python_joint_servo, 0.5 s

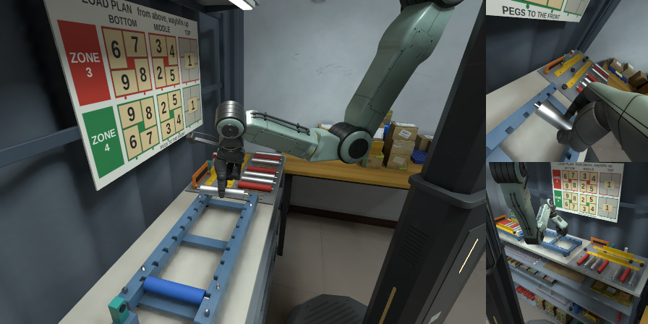R joints -78 16 94 -30 -112 98, 268 461 996, -11 14 -98, 86 -48 -17, 12, tips 20 35 148, 20 78 150, 8 54 76, -13 52 68. Torso joints 828. Base. Camera -343 676 1385, 83 -38 -41, -41 -91 2
arm.servo_j([-1.365, 0.274, 1.641, -0.515, -1.957, 1.715])
arm.gripper.move(0.012)
arm.move_thumb(0.020, 0.035, 0.148)
arm.move_index(0.020, 0.078, 0.150)
arm.move_middle(0.008, 0.054, 0.076)
arm.move_ring(-0.013, 0.052, 0.068)
torso.move(0.828)
base.move(0.000, 0.000, 0.000)

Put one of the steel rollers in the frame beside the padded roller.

arm.servo_j([-1.525, 0.463, 1.362, -0.352, -1.937, 2.004])
arm.gripper.move(0.000)
arm.move_thumb(0.021, 0.051, 0.144)
arm.move_index(0.022, 0.063, 0.145)
arm.move_middle(0.008, 0.053, 0.077)
arm.move_ring(-0.013, 0.051, 0.068)
